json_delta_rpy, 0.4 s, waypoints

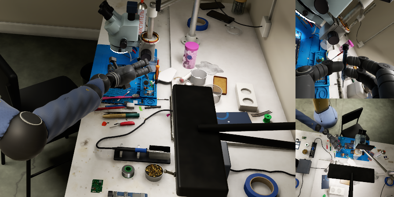R 1014 -444 909, 97 12 -22, 25 -66 71, 3, tips 0 -13 159, 15 12 159, -15 11 161. Camera -10 -1419 1888, 58 53 -62, 72 -69 8

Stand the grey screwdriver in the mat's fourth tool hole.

{"arm": {"position": {"x": 29.8, "y": -4.2, "z": -42.6}, "rotation": {"roll": 18.0, "pitch": -7.6, "yaw": -2.3}, "grip": 0.00, "thumb": {"thumb_x": 0.0, "thumb_y": 11.0, "thumb_z": -7.0}, "index": {"index_x": 0.0, "index_y": -9.0, "index_z": -5.0}, "middle": {"middle_x": 0.0, "middle_y": -12.0, "middle_z": -7.0}}}
